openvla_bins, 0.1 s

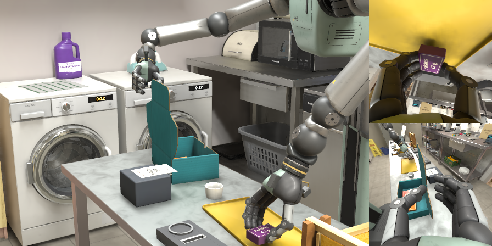R -126 -128 1780, 9 52 -85, -99 -3 -13, 16, tips 0 -17 145, 23 16 146, 0 16 146, -23 16 146. L 181 246 1196, -43 90 9, 53 34 -78, 41, tips 0 29 145, 23 -29 146, 0 -29 146, -23 -25 146. Base. Camera 584, -1 -97 -25

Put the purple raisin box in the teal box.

128 128 128 128 128 128 33 128 128 128 128 128 128 128 128 128 128 128 128 129 118 125 128 128 128 54 128 128 128 128 128 128 128 128 128 128 128 128 128 128 128
